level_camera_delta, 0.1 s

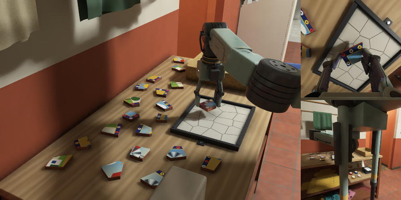R 205 496 933, 0 100 1, 99 0 14, 60. Base. Camera 560, 0 47 88, 100 0 0

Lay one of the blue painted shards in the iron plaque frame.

R456500459499474500494
